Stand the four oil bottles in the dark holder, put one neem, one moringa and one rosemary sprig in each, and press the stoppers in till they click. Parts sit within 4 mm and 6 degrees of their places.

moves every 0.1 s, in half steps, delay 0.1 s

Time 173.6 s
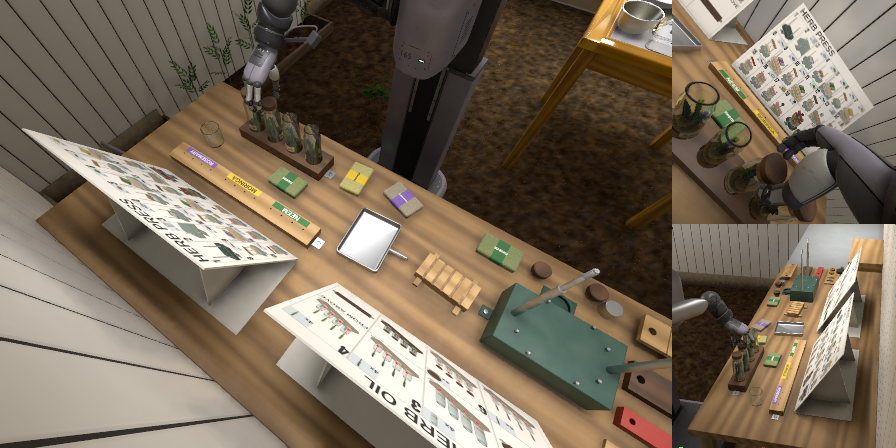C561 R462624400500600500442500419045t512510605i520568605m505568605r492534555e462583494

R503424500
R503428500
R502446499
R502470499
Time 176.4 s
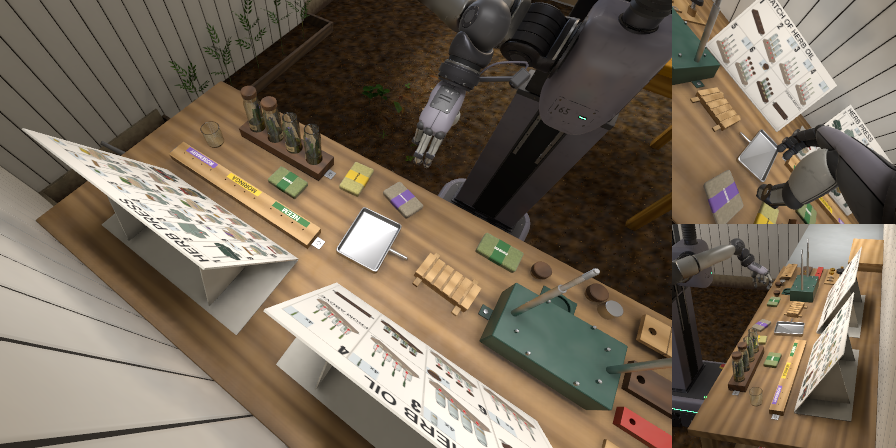C561 R548609348500600500442500419045t512511605i520568605m505568605r492534555e551578439

B498533500
B498525500
B499516500
B500507500
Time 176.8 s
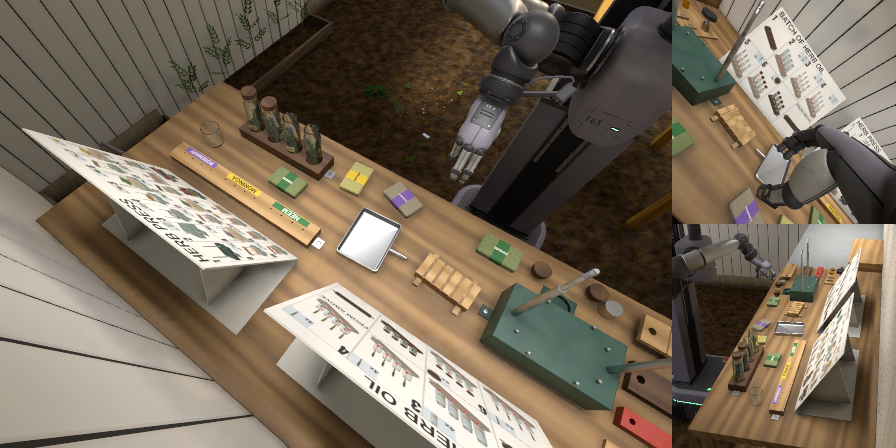C561 R559609341500600500442500419045t512511605i520568605m505568605r492534555e559578434

hold
hold
hold
hold
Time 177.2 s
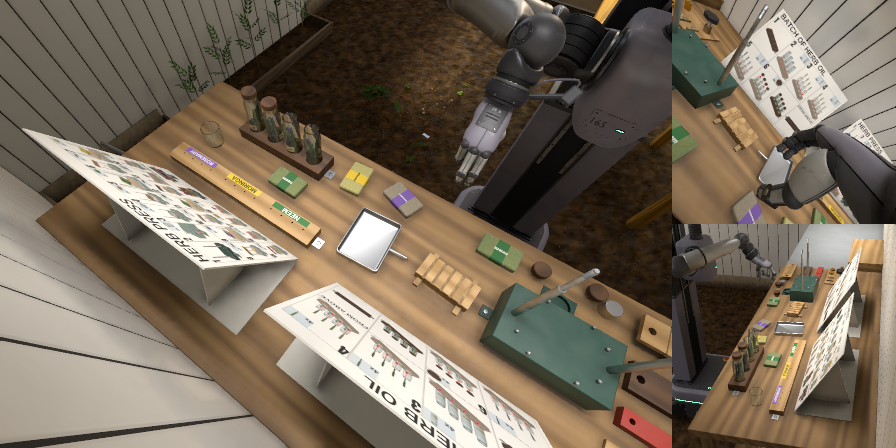C561 R560610340500600500442500419045t512511605i520568605m505568605r492534555e561578433

R509478495t500497500i500503500m500503500
R517466489
R540482473t500498500
R568518454
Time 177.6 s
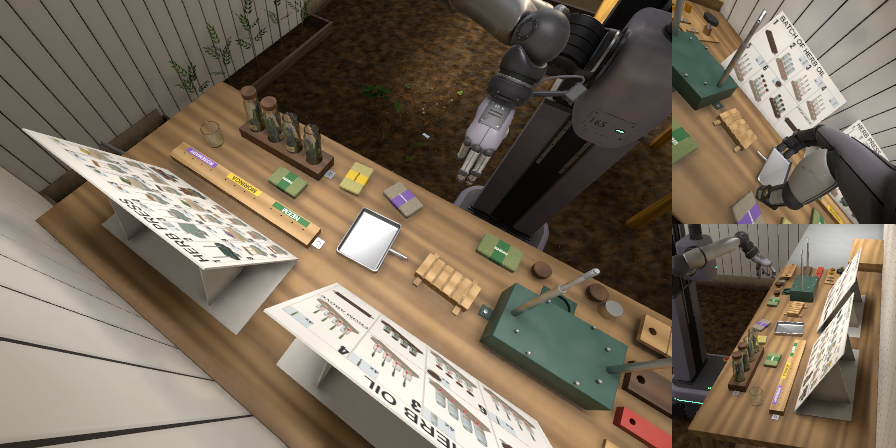C561 R561607340500600500442500419049t512509605i520570605m505570605r492534555e561576432

R585550440
R595568436
R595574436
R596578437
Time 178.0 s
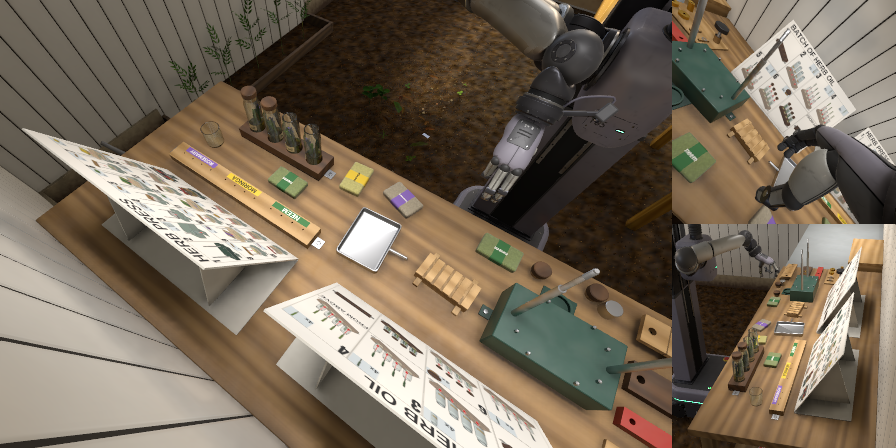C561 R575614330500600500441500419050t512508605i520570605m505571605r492534555e562568419

R596578437
R597578436e523486380
R596578435
R595578436
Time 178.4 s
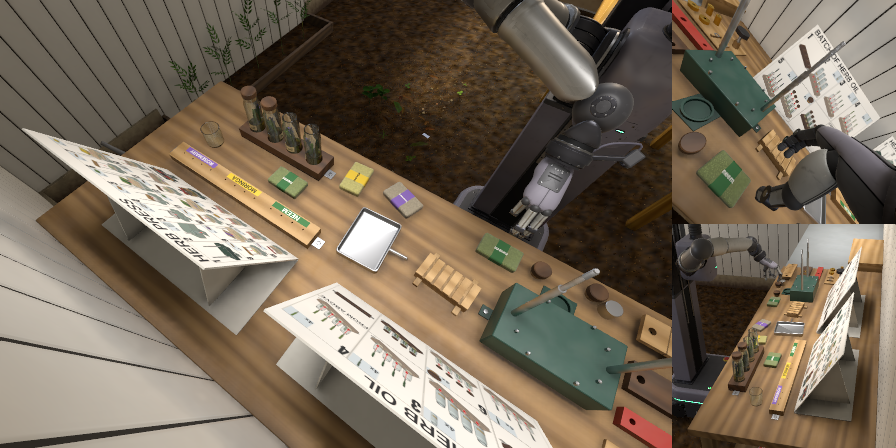C561 R588625321500600501441500419050t512508605i520570605m505571605r492534555e565565405

R587580442
R579580451
R555576467
R532564480
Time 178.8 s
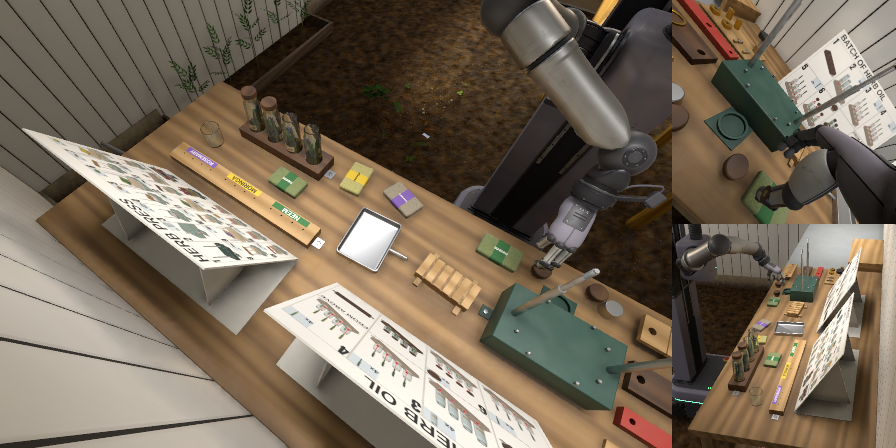C561 R602639311500600501442500419050t512508605i520570605m505571605r492534555e571566385

R514542492
R504522499
hold
hold
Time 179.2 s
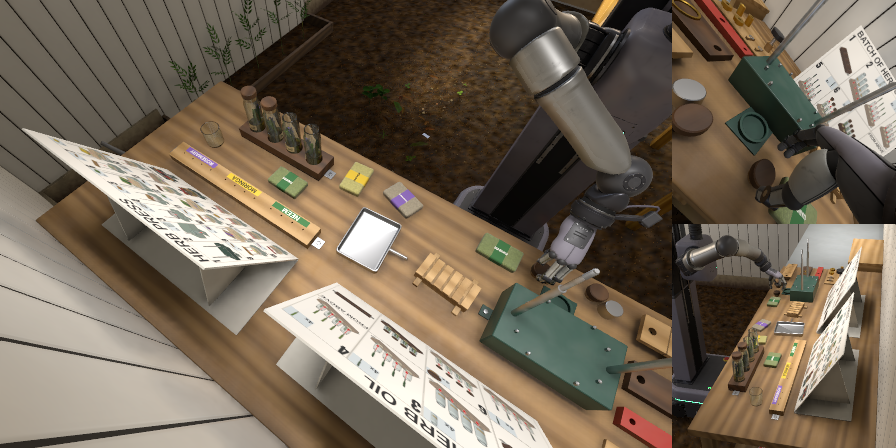C561 R606647309500600500442500419050t512508605i520570605m505571605r492534555e573569378

hold
hold
hold
R503510500
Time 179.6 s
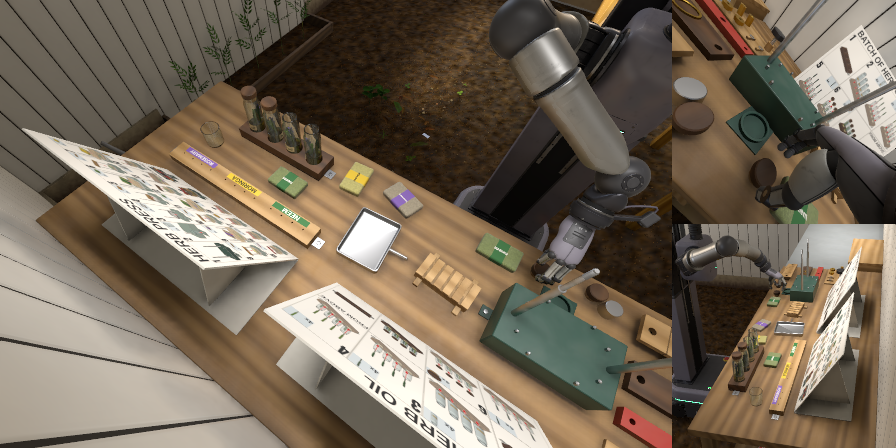C561 R606647309500600500442500419050t512508605i520570605m505571605r492534555e573569378

R506520501
R506530501
R504530502
R501520502500502500500
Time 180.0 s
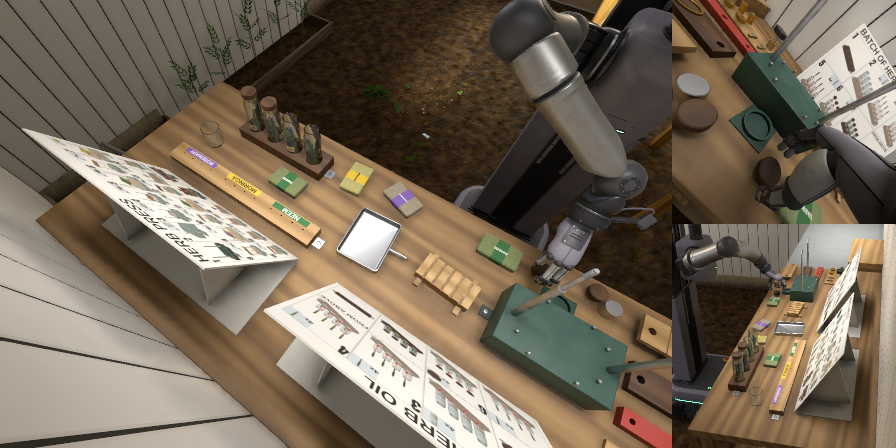C561 R607650309500600500442500419050t512508605i520570605m505571605r492534555e573571376

R501510502
hold
hold
hold
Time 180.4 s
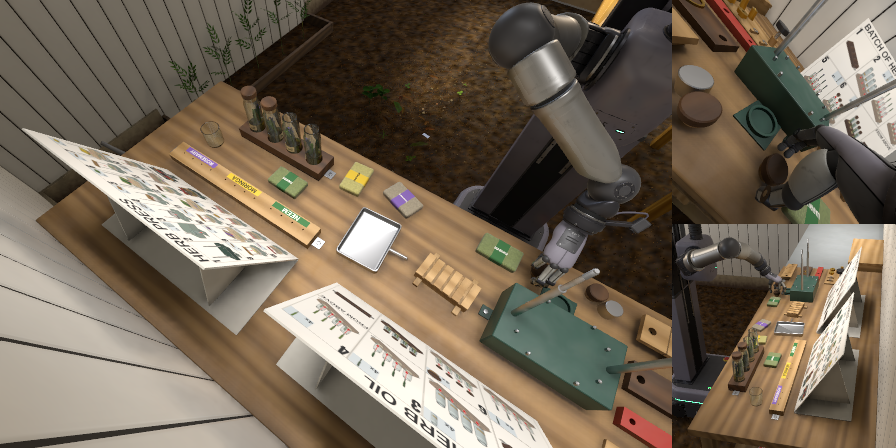C561 R607653309500600500441500419050t512508605i520570605m505571605r492534555e574572375

Rt500504500i500496500m500496500
Rt500512500i500488500m500488500
Rt500512500i500488500m500488500
Rt500501500i500498500m500498500
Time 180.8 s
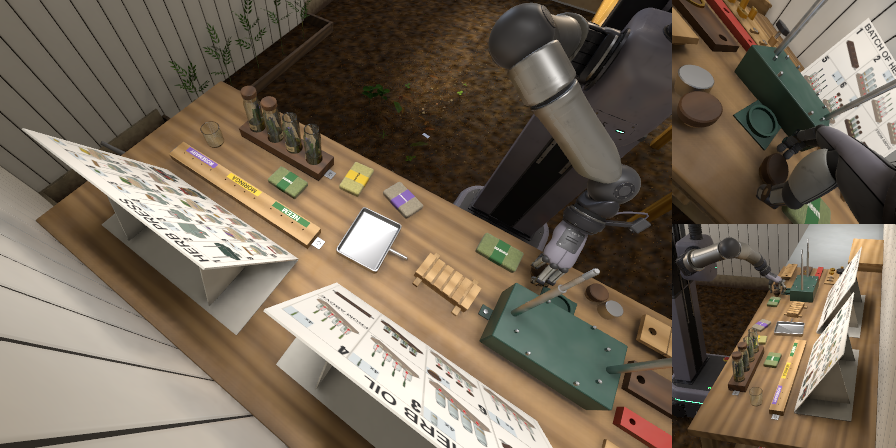C561 R607653309500600500441500419041t512512605i520566605m505566605r492534555e574572375

Rt501510498i499496499m500496498
Rt502523493i499490497m500490496r500500498
Rt503533487i498483495m500483494
Rt503531488r500500498
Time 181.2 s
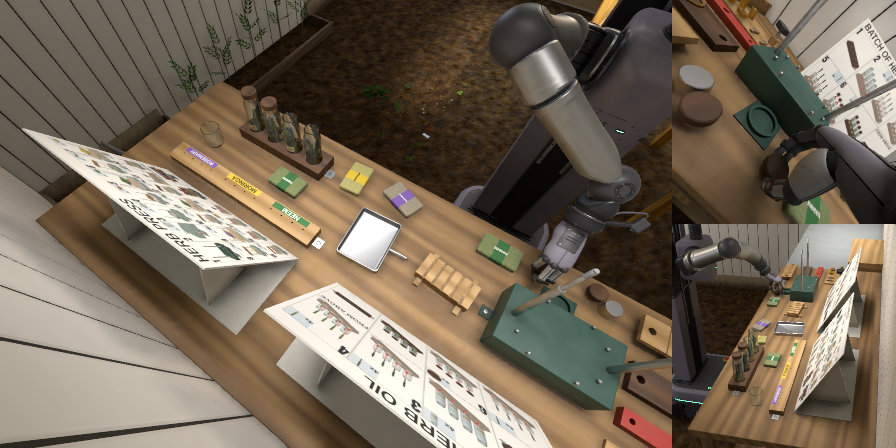C561 R607653309500600500441500419029t513519604i520560605m505561605r492534555e574572375

R502496499i498482495m500483494r500500498
R500476500r500500498e496494511
R498450501i498483495r500500498e494482522
R486418511t503529489i498484496m499484495r500500498
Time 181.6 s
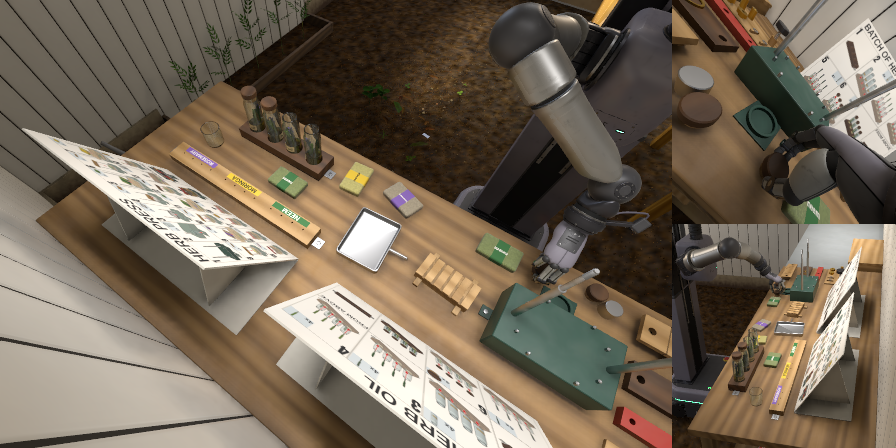C561 R607652309500600500441500419028t513520604i521560605m506561605r492534552e573572375

R469396522t503527490i498486496m499485495r500500498
R444398539500506500500t503525491i498487496m499486495r500500498
R421414552500512500500t502523493i498488497m500488496r500500498
R403438564500516500500t502521493i498489497r500501498
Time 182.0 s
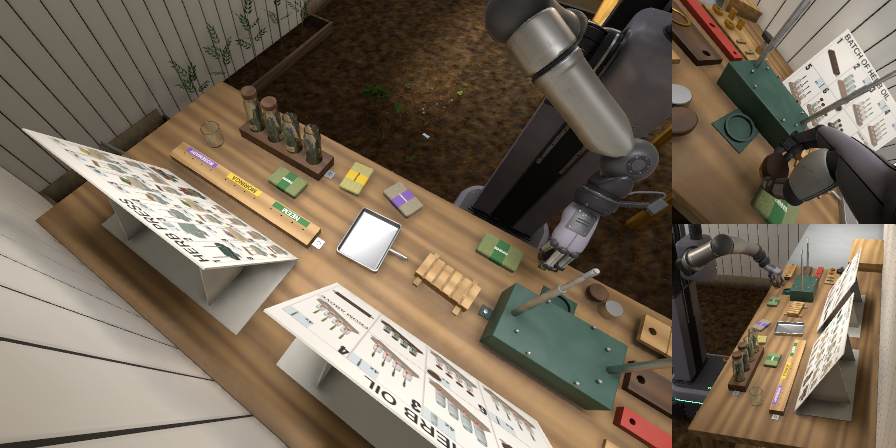C561 R602638312500600500440500420028t513519604i521559605m505560605r492534549e571566386

R390458571501516502500t502521494m500489497
R386472575501516502500t502520494e458528622
R384478576500516500500t502522493m500489496r499501499
R384480576500516500500
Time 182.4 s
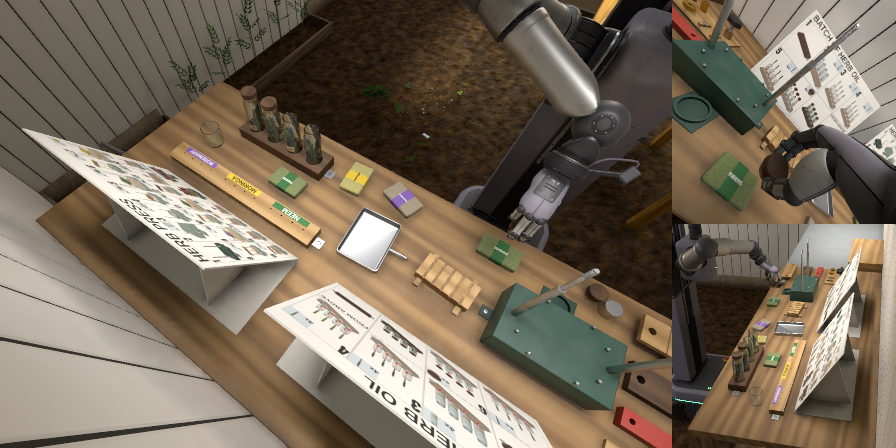C561 R585629323500600500433500425028t513519604i520559605m505560605r492535547e564566405

R383478574501516502500t502525492i498487497m500487495
R383478574501516502500t503527491i498486496m500486495
R383478574501516502500t503528490
R383480574502516499500
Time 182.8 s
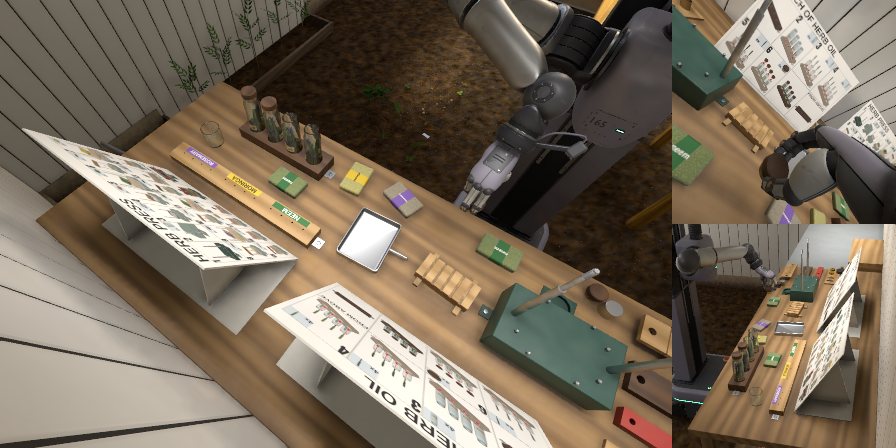C561 R563625337500600500426500432028t513519604i520559605m506560605r491536547e560576428

R384480576502516499500t503527491m499486495
R384480576501516502500
R384478576501516502500
R383478574501516502500t503526491i498487496m500487495
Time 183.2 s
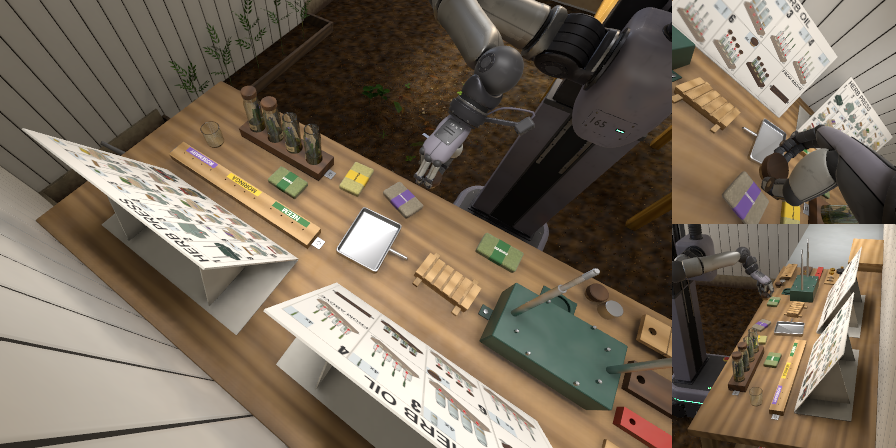C561 R545622348501600500421500438028t513519604i520559605m505560605r491536547e561584438

R383478574501518502500
R383480574501518502500t502525492i498488497
R383478574501516502500
R384478576500516500500t502526491i498487496
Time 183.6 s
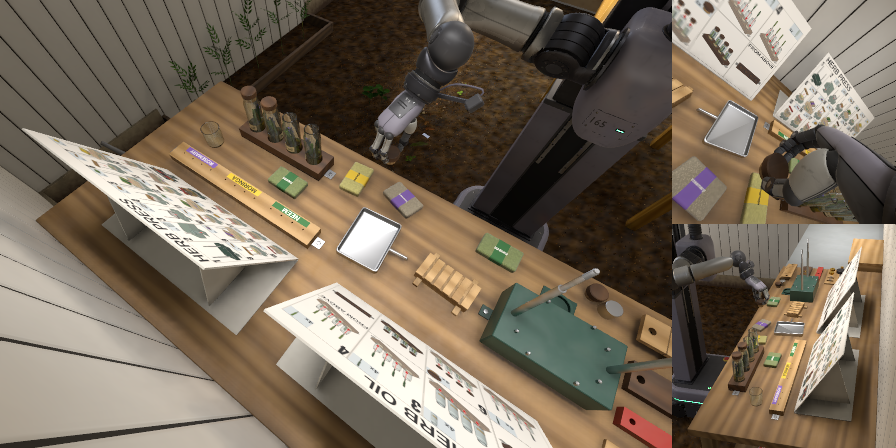C561 R523618362500600500415500447028t513519604i520559605m505560605r491536547e562592446

R384478576500516500500
R383478574501516502500
R383478574501516502500
R383480574501518502500
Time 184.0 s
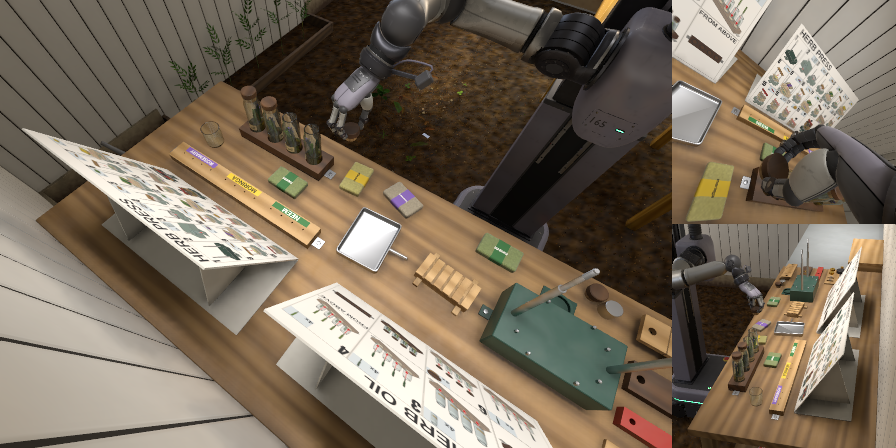C561 R506615373501600500411501454028t513519604i520559605m505560605r491536547e562593446

R384482573501520502500
R390488571501518502500t503527491
R400498563500514503500
R423516548500510503500
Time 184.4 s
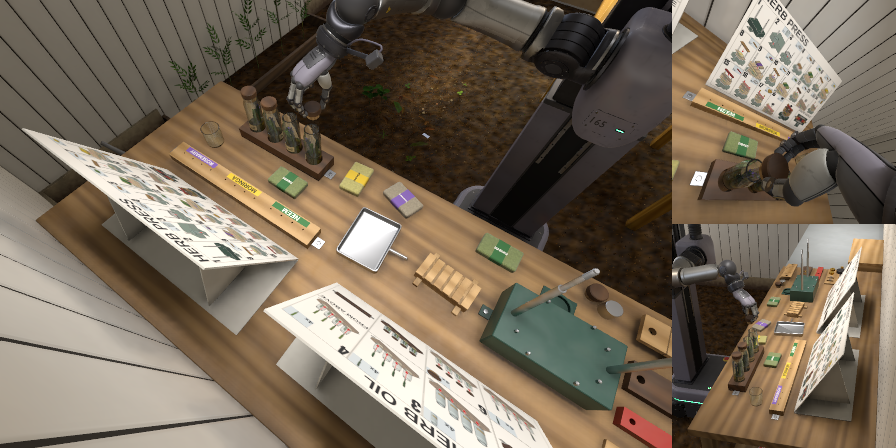C561 R487613385501600500407501463028t513519604i520559605m505560605r491536547e561588442

R448530534
R472526517
Rt502525492i498488497
R498504501
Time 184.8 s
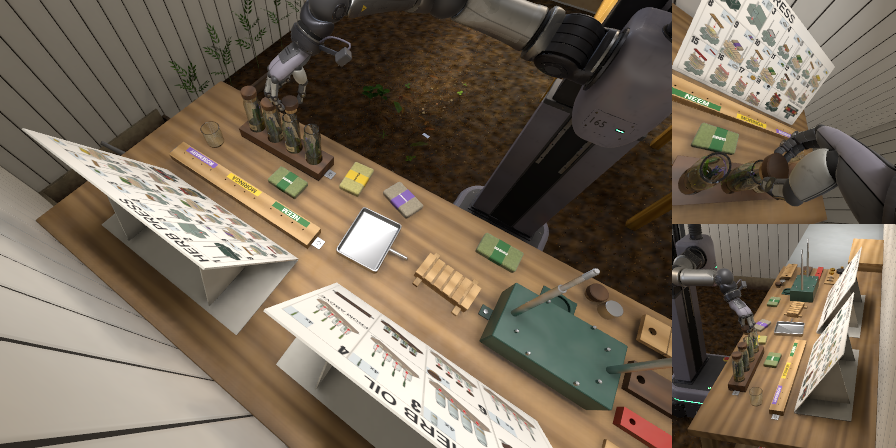C561 R476616392501600500406501467028t513519604i520559605m505560605r491536547e560587439

hold
Rt502526491i499487496
hold
R502502499
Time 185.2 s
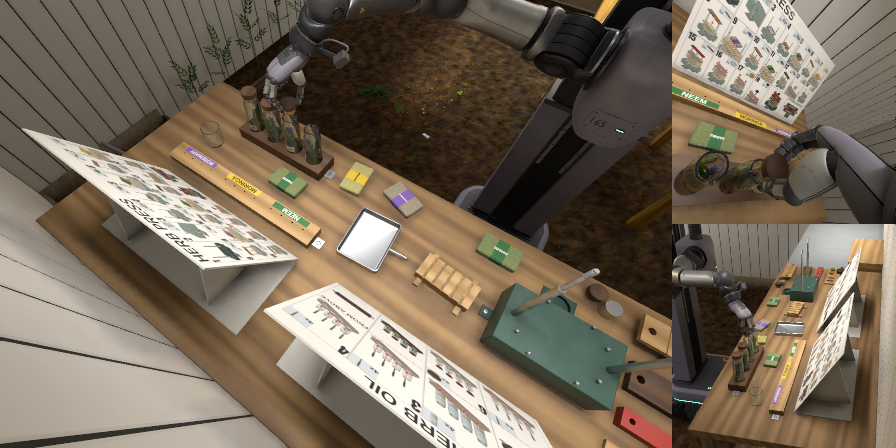C561 R475617392500600500405500467028t513519604i520559605m505560605r491536547e560587439

R500510497
R500518497
R500520497
R502518499
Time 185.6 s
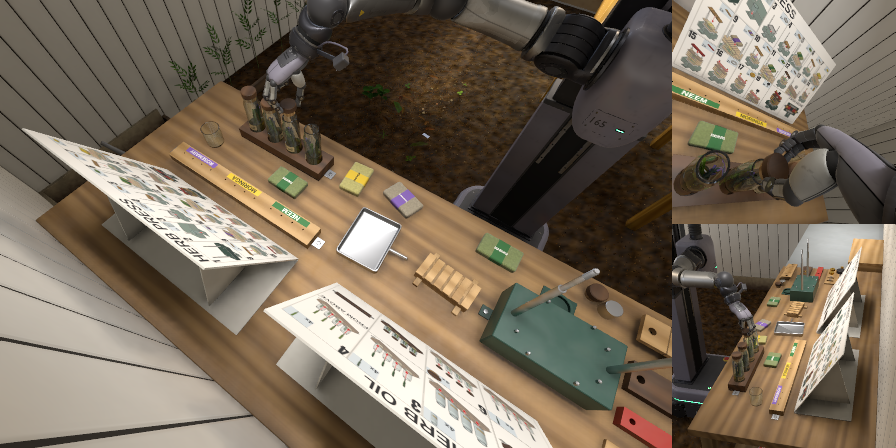C561 R475619392500600500405500467028t512519604i521559605m505560605r491536547e560587439

R502518499
R503514500
hold
hold
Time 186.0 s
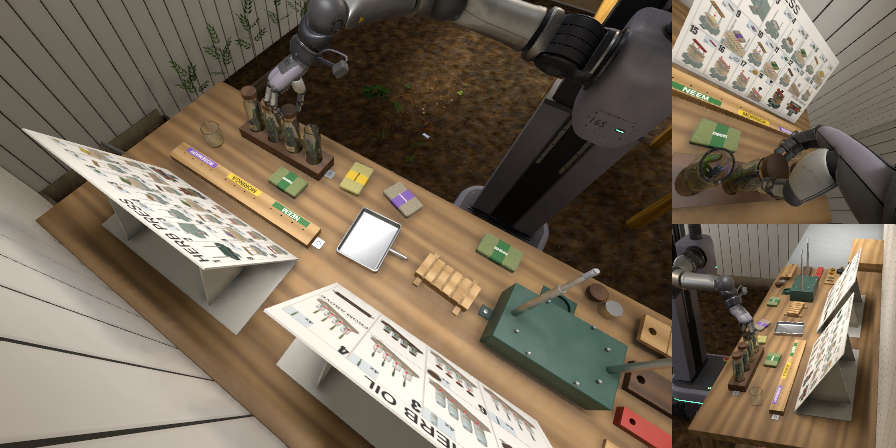C561 R475622392500600500406500467028t512519604i521559605m505560605r491536547e560588439

hold
hold
R502506499
R502514499
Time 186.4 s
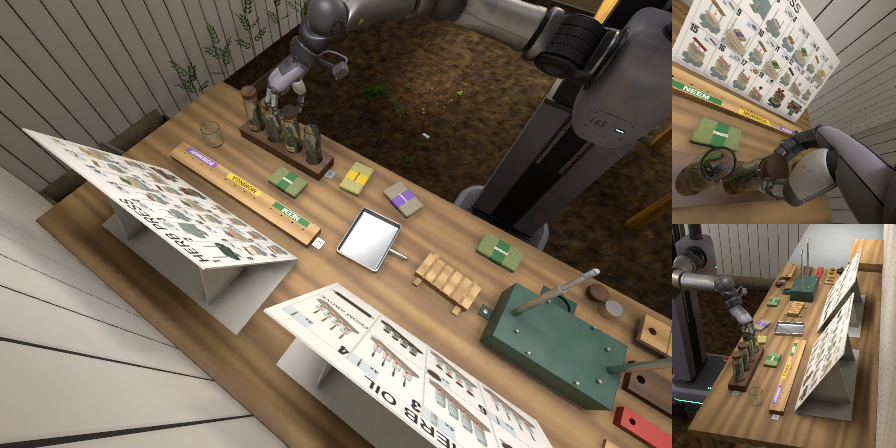C561 R475623392500600500405500467028t512519604i521559605m505560605r491536547e560588439

R502520499
R503520500
R503520500t503527491
hold
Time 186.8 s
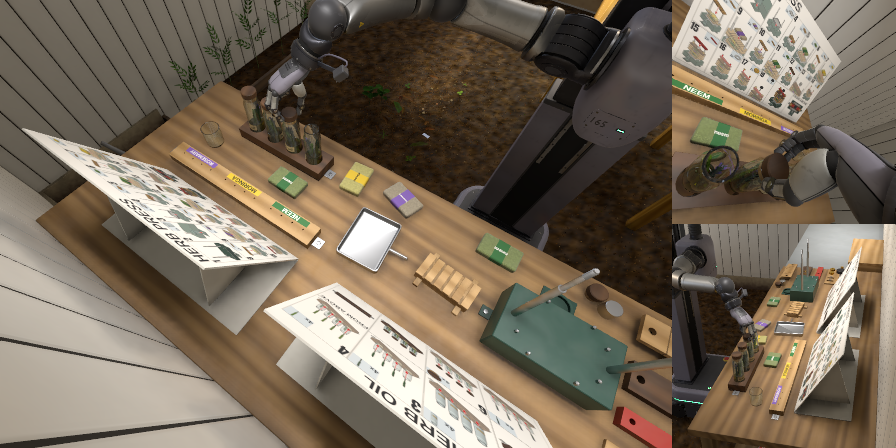C561 R475624391499600500406499467028t512519604i521559605m505560605r491536547e560589439

R500518500t504528490i497486497m499486496
R501516502t504529489i497486496m499486495
R501508502i498485496m500485495
R501500502t504529489
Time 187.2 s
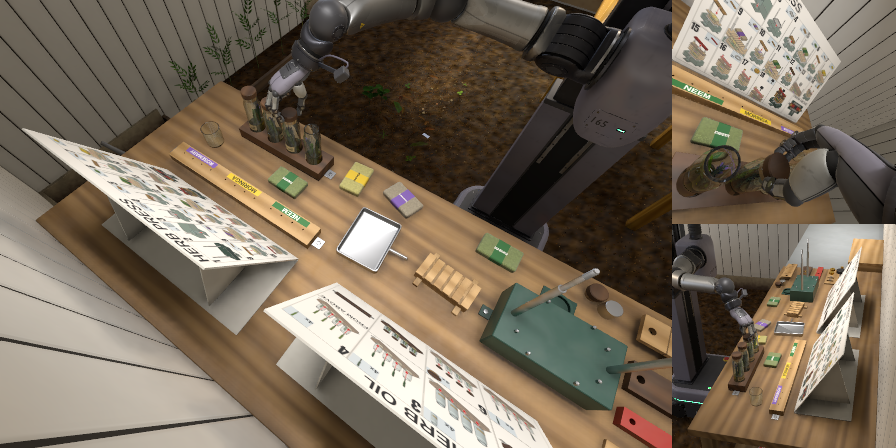C561 R475624391499600499406499467028t512520604i520560605m504560605r491536547e560589440

R501488502
R500480500
R502478499t503528490
Rt503526491i497486496m499486495
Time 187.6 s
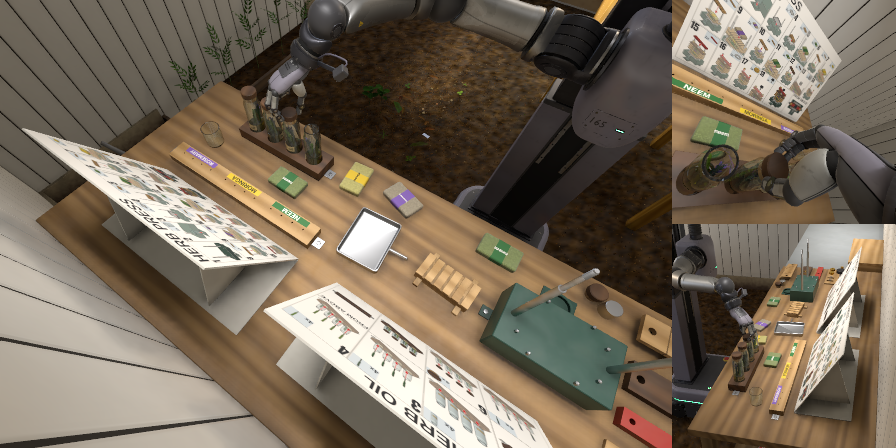C561 R475624392500600500405500467028t513519604i521559605m505560605r491536547e560589439

Rt503525492i497487497m499487496
Rt503524492i498488497m500488496
Rt502523493
hold
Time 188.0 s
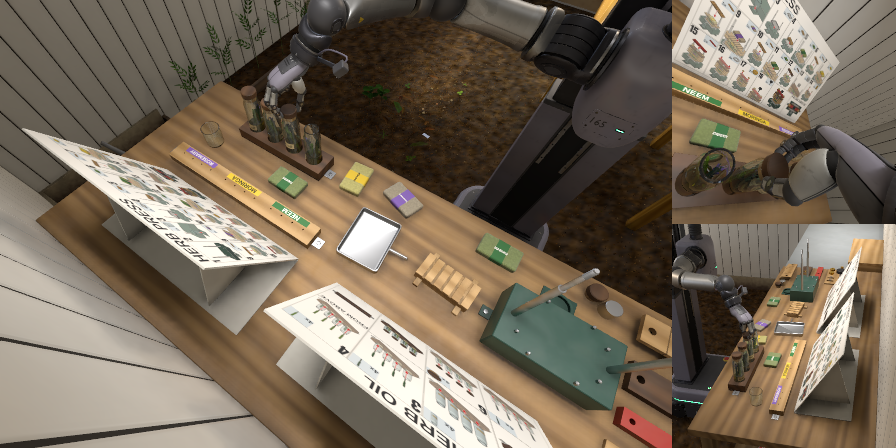C561 R475622392500600500405500467028t513519604i520560605m505560605r491536547e560588439

R503500500t502522493m500489496
R503506500i498488497
R503512500
R503514500t502525492i498487497m500487496
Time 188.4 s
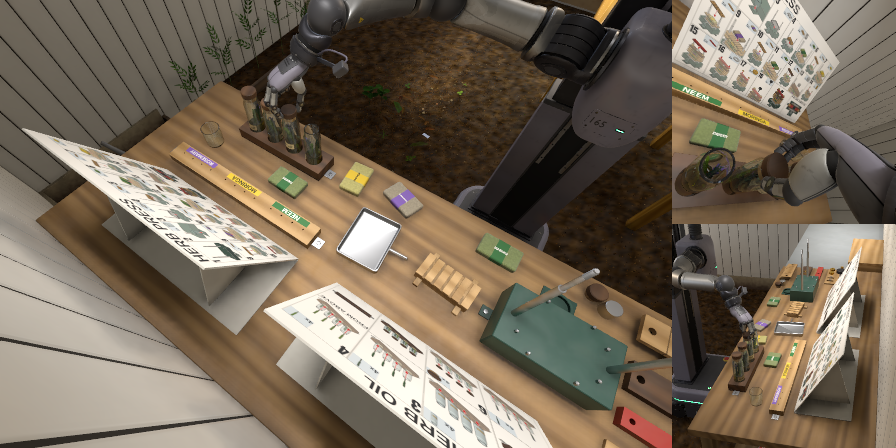C561 R475622392500600500405500467028t513519604i520560605m505560605r491536547e560589439

R502512499t502526491i498486496m500487495
Rt502527491
Rt502526491
hold
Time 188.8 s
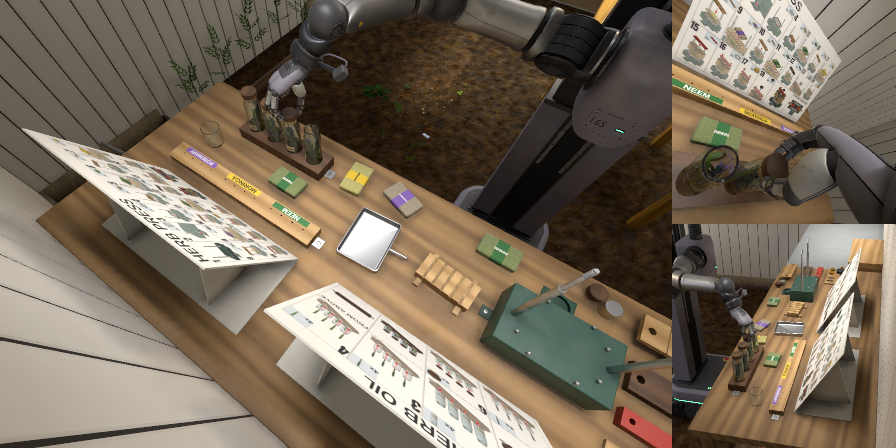C561 R475624392500600500405500467028t513519604i520559605m505560605r491536547e560589439

hold
Rt501514497i499493499m500493498
Rt500501500i500500501m500499500
Rt500499500i500502500m500502500
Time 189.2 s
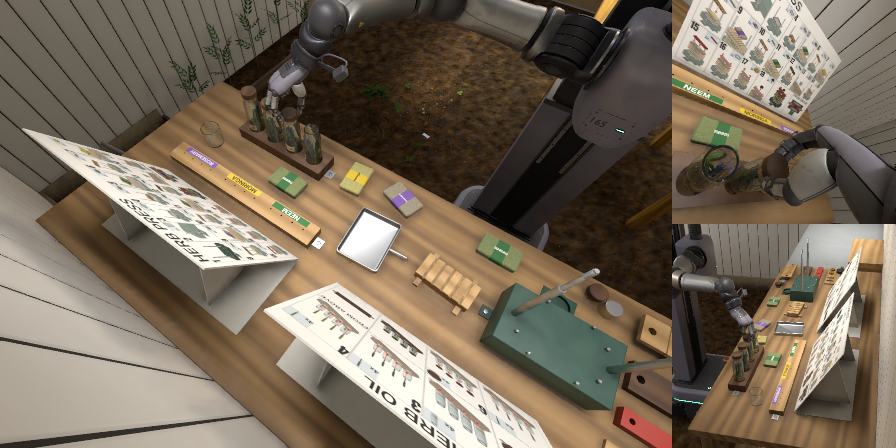C561 R475624392500600500405500467028t513519604i520559605m505560605r491536547e560589439

Rt500498500i500503500m500503500
Rt500497500i500504500m500504500
Rt500492500i500507500m500508500r500499502
R504496499t500491500i500507500r500498505
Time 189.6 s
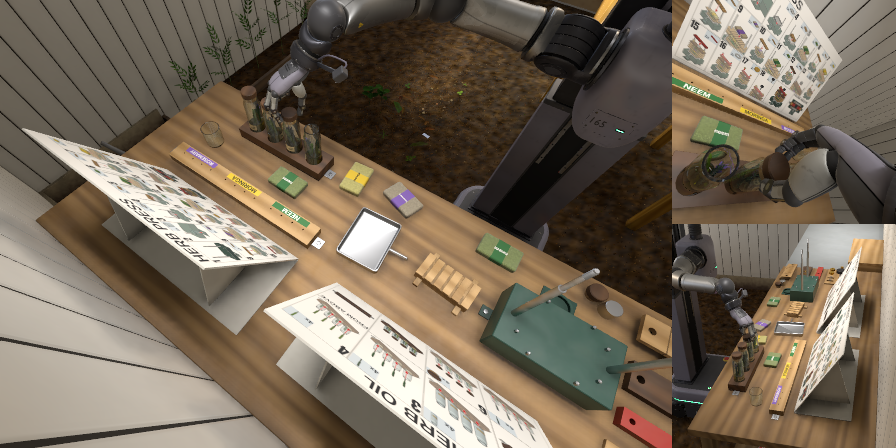C561 R475625392500600500405500467035t513516604i520563606m505563605r491536547e560589439

Rt500494500r501498506
Ri500503500r501499505
Rr500500504
hold
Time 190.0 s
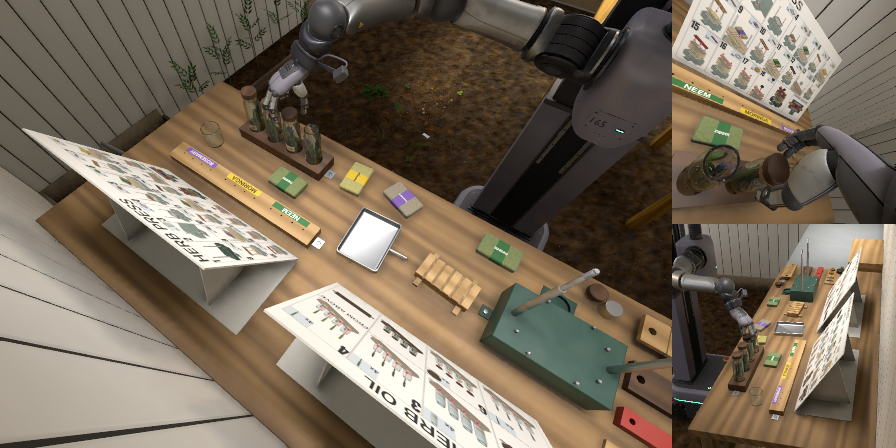C561 R475624392500600500405500467049t513508605i520570606m505570605r492534553e560589440

Rt499500500
Rr500500501
hold
R502486499
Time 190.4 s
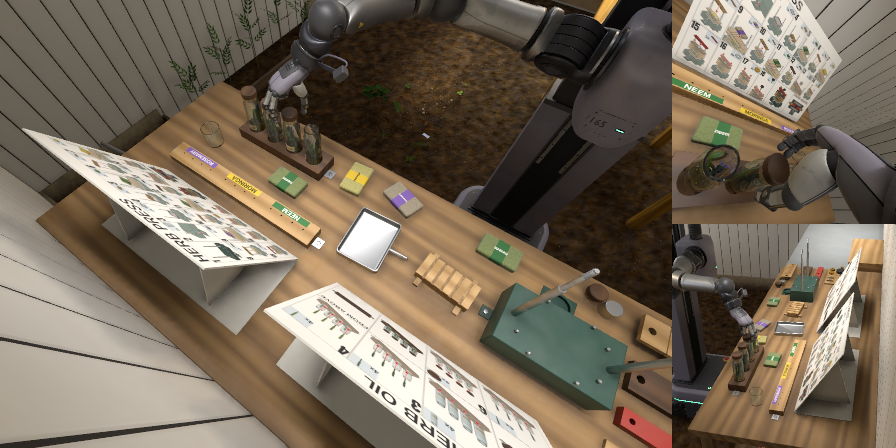C561 R475624392500600500405500467050t513507605i520570606m505570605r491534555e560589440

R502464499
R514442492
R535428480500498500500
R563440463500496500500
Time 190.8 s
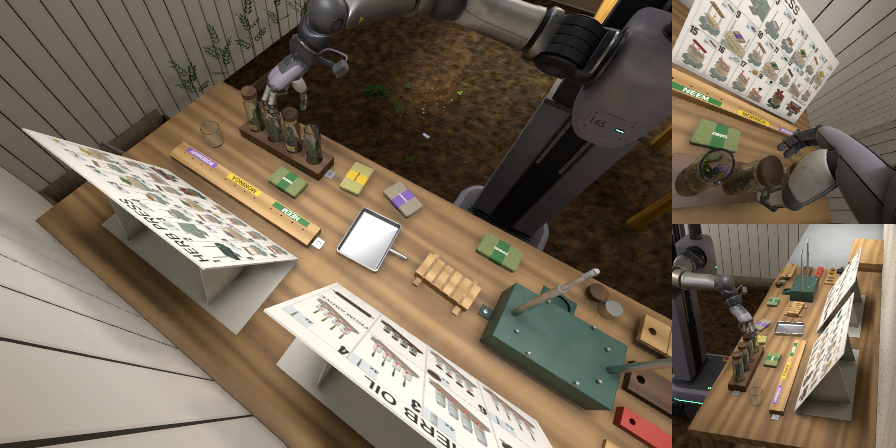C561 R475620391500600500406500467050t512507605i520570606m505570605r491534555e560588439

R590470447500494500500
R607500436500492500500
R618516430500492500500
R621522428500492500500
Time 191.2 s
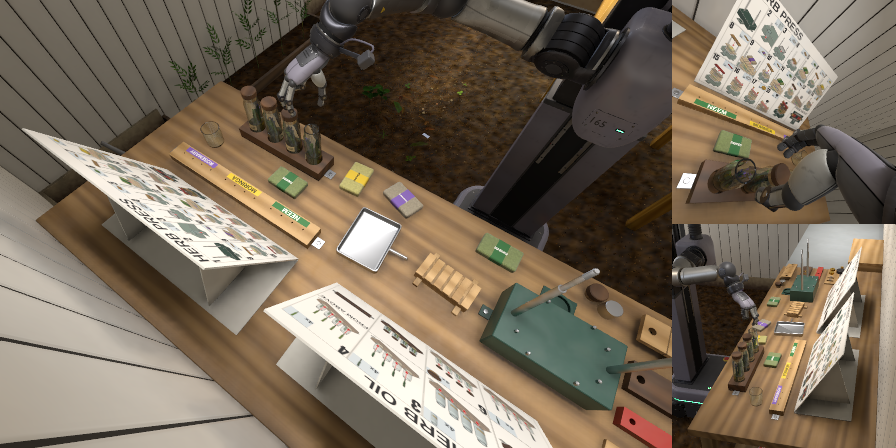C561 R488614384500600500406500465050t512508605i520570606m505570605r491534555e562589443

R621524428500492500500
R621526428500492500500
R620526426500492500500
R623526426500492497500
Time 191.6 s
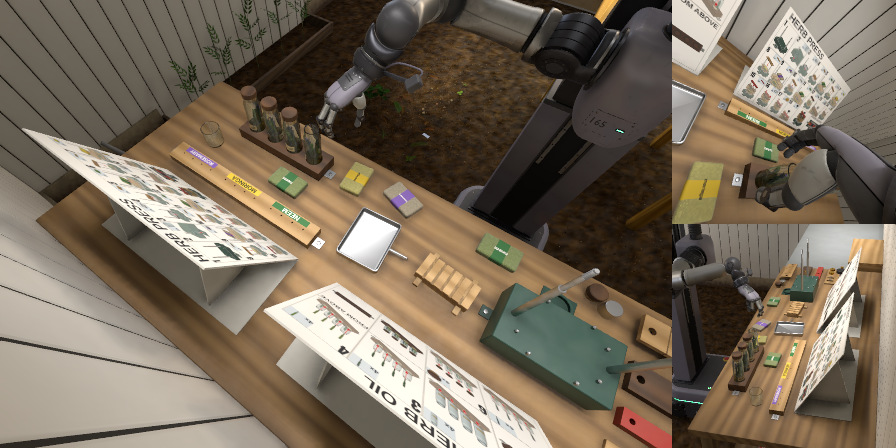C561 R507618372499600500408499460050t512508605i520570606m505570605r491534555e562594446

R623526426500492497500
R621526428500492497500e491476472
R621528428499492498500e490468465
R621526428499492498500e490458455
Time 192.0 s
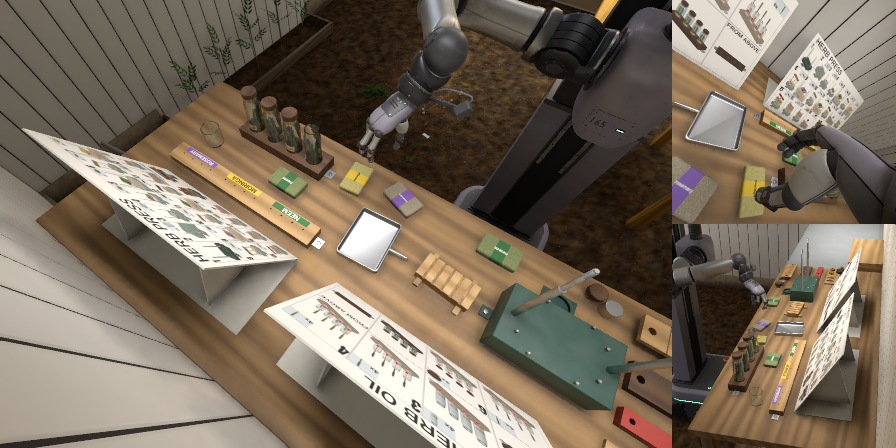C561 R527622360499600500410500457050t512508605i520570606m505570605r491534555e562591444

R620524426499492498500e490448442
R621526428500492500500
R621526428500492500500
R621526428500492500500
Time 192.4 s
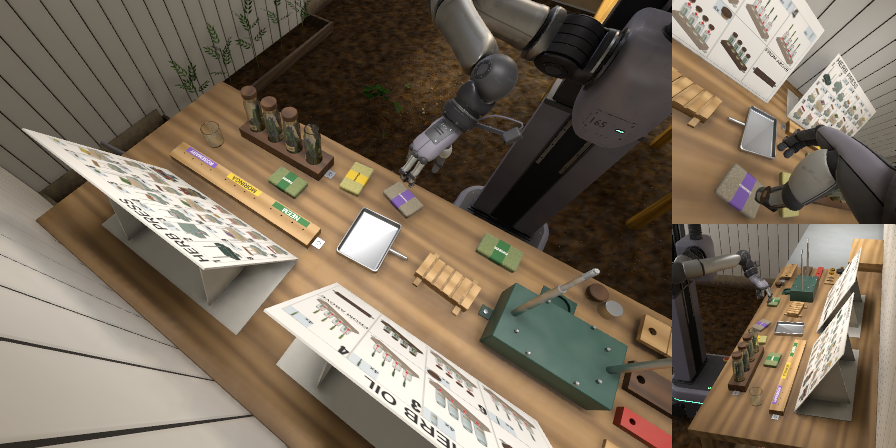C561 R546626348499600500412500453050t512508605i520570606m505570605r491534555e560583435

R621526428499492498500
R621526428499492498500
R621526428499492498500
R621526428502490499500
